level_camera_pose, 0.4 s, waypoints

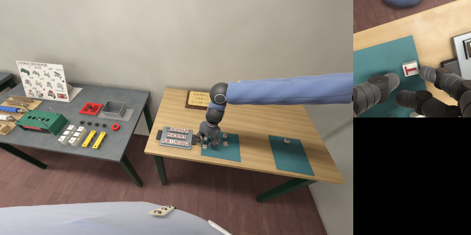R 170 741 428, -1 100 0, -87 -1 50, 11, tips 0 -30 176, 15 19 178, -15 -11 160. Base. Camera 796, 0 77 64, 100 0 0
R542685357499600500413499550011t500500500i500500500m500500500 B500500500

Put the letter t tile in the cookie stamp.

R542692357499600500415499553011
